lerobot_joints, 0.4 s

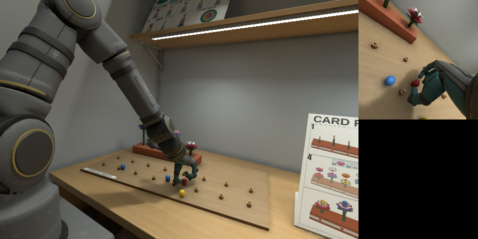R joints -28 24 -36 129 -29 -5 50, 474 -60 18, 0 0 -100, 93 -36 0, 16, tips 14 19 91, 14 60 91, 5 36 63. Torso joints 498. Base. Camera -11 -340 314, 83 54 -16, 55 -83 5
{"j1.pos": -28.1, "j2.pos": 24.3, "j3.pos": -36.3, "j4.pos": 128.5, "j5.pos": -29.3, "j6.pos": -4.5, "j7.pos": 50.0, "grip.pos": 20, "thumb_x.pos": 13.8, "thumb_y.pos": 19.3, "thumb_z.pos": 90.6, "index_x.pos": 14.0, "index_y.pos": 59.9, "index_z.pos": 91.2, "middle_x.pos": 5.3, "middle_y.pos": 36.4, "middle_z.pos": 62.7, "t1.pos": 497.9, "forward.pos": 0.0, "left.pos": 0.0, "turn_left.pos": 0.0}

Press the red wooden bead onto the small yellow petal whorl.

{"j1.pos": -28.2, "j2.pos": 24.5, "j3.pos": -36.3, "j4.pos": 128.5, "j5.pos": -29.2, "j6.pos": -4.7, "j7.pos": 50.1, "grip.pos": 11, "thumb_x.pos": 14.8, "thumb_y.pos": 24.3, "thumb_z.pos": 90.6, "index_x.pos": 15.0, "index_y.pos": 54.9, "index_z.pos": 91.2, "middle_x.pos": 4.5, "middle_y.pos": 36.3, "middle_z.pos": 62.5, "t1.pos": 498.0, "forward.pos": 0.1, "left.pos": 0.0, "turn_left.pos": 0.0}
